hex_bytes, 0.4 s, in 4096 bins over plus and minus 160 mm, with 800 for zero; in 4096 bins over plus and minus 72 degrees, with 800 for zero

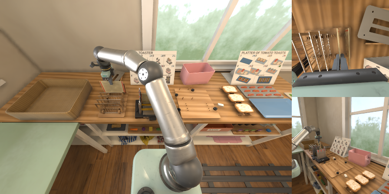R -258 492 549, 0 100 0, 0 0 100, 2. Base. Camera 1480, 0 77 64, 100 0 0

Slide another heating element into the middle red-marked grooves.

66C5DE369800800800FF7800800800
